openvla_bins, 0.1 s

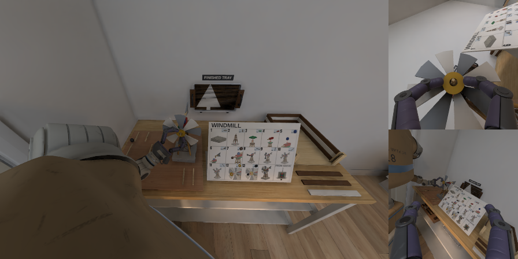R 444 222 150, -63 -45 63, 73 -63 27, 126, tips 0 -74 146, 0 74 147. L -56 17 587, 73 -66 20, 49 70 52, 34, tips 0 26 130, 0 -25 131. Base. Head 48 41. Camera 632, 0 -76 -66

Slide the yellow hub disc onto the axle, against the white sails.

128 128 128 128 128 128 255 128 128 128 128 128 128 128 128 129 128 128 128 39 128 128 128 128 128 128 128 128 128 128 128
